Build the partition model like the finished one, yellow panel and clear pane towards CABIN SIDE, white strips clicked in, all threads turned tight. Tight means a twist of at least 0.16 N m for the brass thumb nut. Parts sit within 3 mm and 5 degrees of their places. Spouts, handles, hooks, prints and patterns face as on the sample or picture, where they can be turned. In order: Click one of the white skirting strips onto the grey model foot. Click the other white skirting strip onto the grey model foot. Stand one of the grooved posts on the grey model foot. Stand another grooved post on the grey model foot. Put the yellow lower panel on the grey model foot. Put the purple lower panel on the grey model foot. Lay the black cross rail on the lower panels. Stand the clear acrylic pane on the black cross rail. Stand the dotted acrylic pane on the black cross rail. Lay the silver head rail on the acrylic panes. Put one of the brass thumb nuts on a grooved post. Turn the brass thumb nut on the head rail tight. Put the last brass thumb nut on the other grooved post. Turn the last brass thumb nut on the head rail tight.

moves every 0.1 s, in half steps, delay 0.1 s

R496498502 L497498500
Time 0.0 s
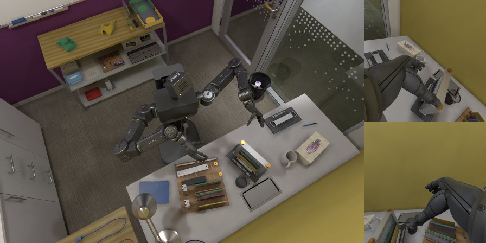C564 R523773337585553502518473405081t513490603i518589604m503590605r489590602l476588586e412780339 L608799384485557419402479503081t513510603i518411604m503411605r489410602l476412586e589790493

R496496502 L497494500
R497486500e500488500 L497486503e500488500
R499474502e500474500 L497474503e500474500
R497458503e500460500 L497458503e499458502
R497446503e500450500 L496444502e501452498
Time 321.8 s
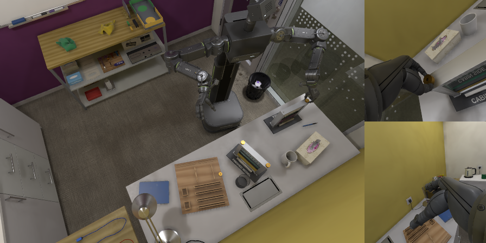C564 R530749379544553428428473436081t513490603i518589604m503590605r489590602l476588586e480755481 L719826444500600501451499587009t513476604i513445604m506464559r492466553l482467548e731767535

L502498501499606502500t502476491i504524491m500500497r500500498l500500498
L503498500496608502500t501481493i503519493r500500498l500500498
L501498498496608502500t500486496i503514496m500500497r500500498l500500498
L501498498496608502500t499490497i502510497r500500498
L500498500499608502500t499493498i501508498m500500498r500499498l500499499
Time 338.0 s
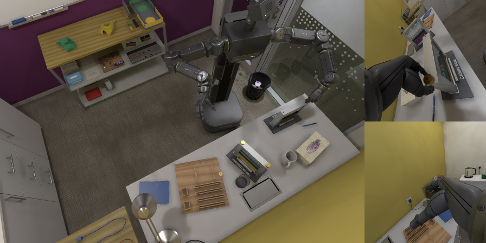C564 R530749379544553428428473436081t513490603i518589604m503590605r489590602l476588586e480755481 L719826444501600502563498577018t513482604i513440605m506463557r492466551l482466546e730769531

L495496503497374500500i500499500m500500504r500500503l500500501
L494496501496376502500i500499500l500500501
L496496499494374501500l500500501
L500496497496368499500m500500502r500500502l500500501
L503494497494374498500l500500501
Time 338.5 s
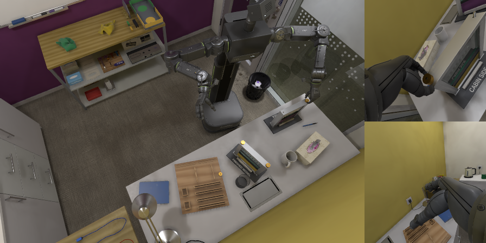C564 R530749379544553428428473436081t513490603i518589604m503590605r489590602l476588586e480755481 L718827444500600503479497598020t513483604i513438605m506463561r492466554l482466548e731763538

L504494498494408498500l500500501
Lr500500501
Ll501501502
L500498503
hold
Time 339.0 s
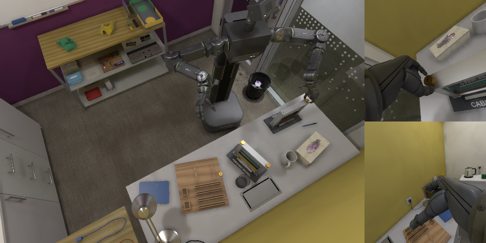C564 R530749379544553428428473436081t513490603i518589604m503590605r489590602l476588586e480755481 L719826444500600500435500576020t513483604i513438605m506463562r492466555l482467549e730769533

Li500501500
Lt500496500i500506500
L499498502501500498500
L497498503501502498500t500496500
L497498503501506498500t500499500
L499498502500516500500t502484495i503518494m499500499r500500498l500500498
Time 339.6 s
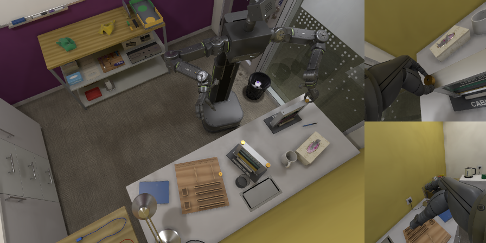C564 R530749379544553428428473436081t513490603i518589604m503590605r489590602l476588586e480755481 L719826444500600500435500576014t513480604i513443606m506463562r492466556l482467550e730769532

L500498503500530500500t503473490i505527488m500500497
L500500503500552500500t502481494i503519493r500500497
L500498503500576500500t500486497i502514496m500500497l501500498
L500498503502596501500t500487497i502513496m500500497r500500498
L500498503500604503500t500486496i502514495r500500498l501500498
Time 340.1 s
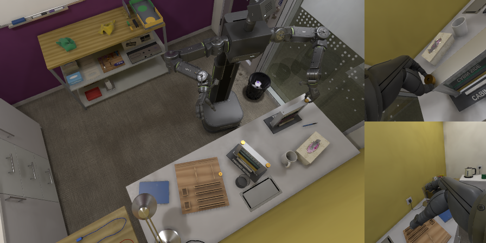C564 R530749379544553428428473436081t513490603i518589604m503590605r489590602l476588586e480755481 L719826444501600501464499593011t513478604i513445605m506463559r492466553l483467548e731765536

L500498500499608502500t500487497i502514496m500500497r500500498l500500498
L501498498496606502500t500489497i502512497r500500498l500500498
L501498498496608502500m500500498r500500498l500500498
L501498498497608503500m500500498r500500498
L500498500499610502500t499491498i502510497l500499499e496540445
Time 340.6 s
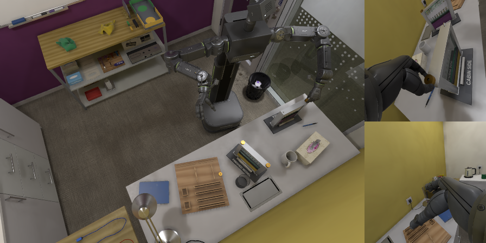C564 R530749379544553428428473436081t513490603i518589604m503590605r489590602l476588586e480755481 L719826444501600502539498592012t513478604i513445605m506463555r492466550l483467545e731764537

L497498500499610502500t499492498i501509497m500499498r499499498l500499499
L496498502499588502500t499493499i501508498
L496498502499554502500t499493498l500499499
Lt500489497i502511497r500499499
Lt500493498i502507498
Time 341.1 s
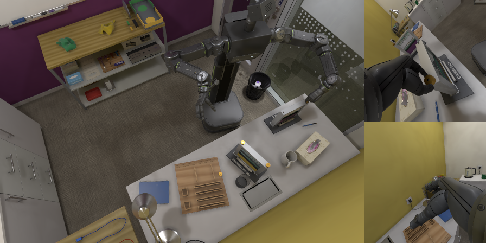C564 R530749379544553428428473436081t513490603i518589604m503590605r489590602l476588586e480755481 L719826444500600501585500553013t513478604i513445605m506462553r491466548l482466543e730771526

Lt500497499i501504499m500500501r500499501l500500501
Lt500496499i501505499m500501502
Lt500496499i500504499r500500501
L502498501500496500500t500498500i500501500m500500499r500500499l500500499
L500498503500490500500t500501500i500499500
L500498503500480500500r500500499
